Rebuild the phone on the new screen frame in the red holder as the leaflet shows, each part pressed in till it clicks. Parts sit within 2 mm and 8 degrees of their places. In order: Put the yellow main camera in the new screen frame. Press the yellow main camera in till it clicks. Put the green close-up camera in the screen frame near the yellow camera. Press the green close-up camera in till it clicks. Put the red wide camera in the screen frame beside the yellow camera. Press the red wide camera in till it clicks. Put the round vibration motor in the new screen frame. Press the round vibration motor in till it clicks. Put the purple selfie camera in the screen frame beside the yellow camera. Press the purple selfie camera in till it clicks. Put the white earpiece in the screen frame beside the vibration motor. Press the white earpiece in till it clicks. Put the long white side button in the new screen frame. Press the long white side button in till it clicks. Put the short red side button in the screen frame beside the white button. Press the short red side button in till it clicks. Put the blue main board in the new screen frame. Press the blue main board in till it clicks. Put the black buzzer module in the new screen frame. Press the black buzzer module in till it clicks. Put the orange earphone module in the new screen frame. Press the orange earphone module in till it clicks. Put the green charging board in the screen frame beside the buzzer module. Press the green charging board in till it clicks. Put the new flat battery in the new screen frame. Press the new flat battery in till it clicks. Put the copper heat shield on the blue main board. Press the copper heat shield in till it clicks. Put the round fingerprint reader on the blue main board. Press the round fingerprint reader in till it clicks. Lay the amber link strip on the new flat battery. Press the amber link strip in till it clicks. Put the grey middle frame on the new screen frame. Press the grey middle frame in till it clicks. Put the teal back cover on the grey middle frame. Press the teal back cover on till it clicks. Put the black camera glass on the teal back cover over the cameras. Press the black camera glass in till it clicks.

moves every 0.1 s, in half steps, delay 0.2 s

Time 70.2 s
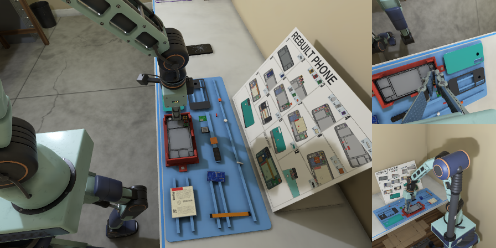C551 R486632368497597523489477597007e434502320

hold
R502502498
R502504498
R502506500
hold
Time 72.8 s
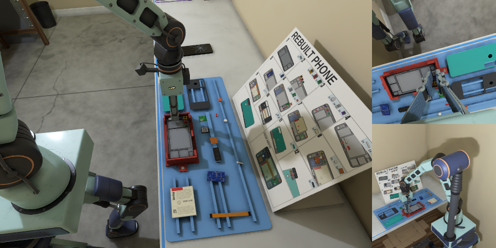C551 R485632369500600501489499599012e433504327

R502500488500500500540
R503500478500500500540
R504498472500500500540
R502500472500500500540
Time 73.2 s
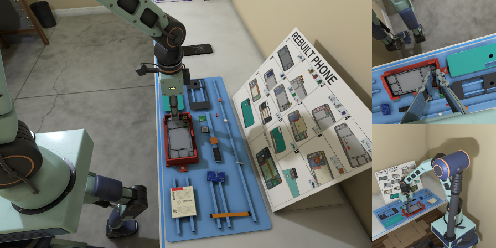C551 R485632367500600500488500599014e433503327

R504500472500500500540
R504500472500500500540
R504500472500500500540
R504500472500500500540
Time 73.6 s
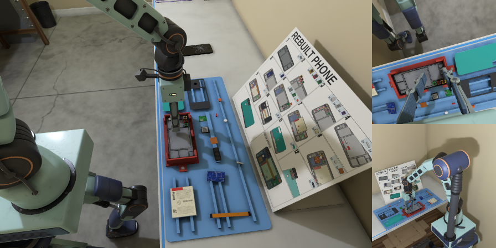C551 R486632362500600501489499599058e432503325

R504498472
R503500474
R501508484
R501516494
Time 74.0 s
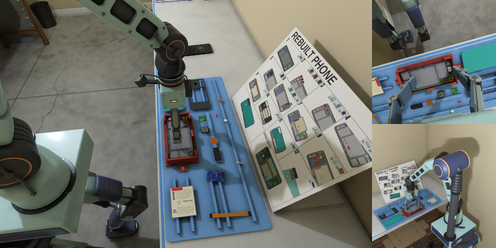C551 R487632356499600501488499599113e431502322

R500518498
R500516500
R500512500
R500512500
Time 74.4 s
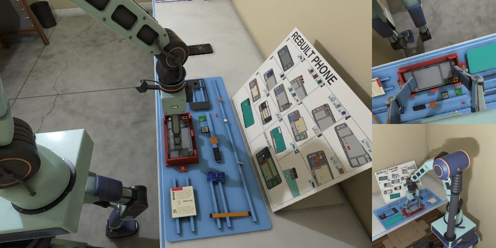C551 R487634353499600501488499599112e433502322

R500512500
R500516498
R500520498
R500524498
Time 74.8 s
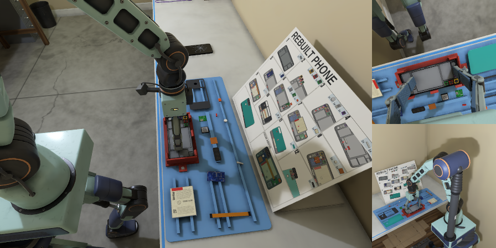C551 R487636354500600501488499599112e434503323

R500526498
R500528498
R500528498
R500526498500502500507
